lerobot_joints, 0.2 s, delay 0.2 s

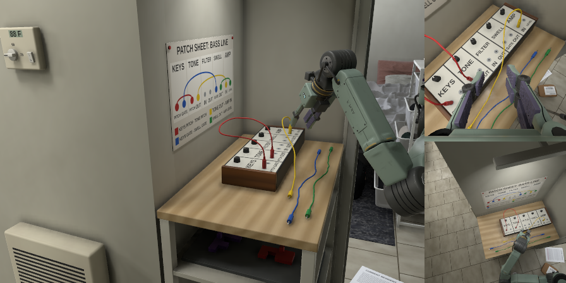R joints -102 74 44 125 74 98 7, 552 226 177, 56 -26 -78, -48 -87 -6, 41. Torso joints 610. Base. Camera -43 1181 484, 69 -65 -32, -70 -72 -3
{"j1.pos": -102.2, "j2.pos": 74.0, "j3.pos": 44.2, "j4.pos": 125.1, "j5.pos": 74.2, "j6.pos": 97.8, "j7.pos": 7.2, "grip.pos": 34, "t1.pos": 610.1, "forward.pos": 0.0, "left.pos": 0.0, "turn_left.pos": 0.0}

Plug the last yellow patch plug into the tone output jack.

{"j1.pos": -113.9, "j2.pos": 90.3, "j3.pos": 60.9, "j4.pos": 115.7, "j5.pos": 69.8, "j6.pos": 100.0, "j7.pos": 42.8, "grip.pos": 34, "t1.pos": 610.4, "forward.pos": 0.0, "left.pos": 0.0, "turn_left.pos": 0.0}
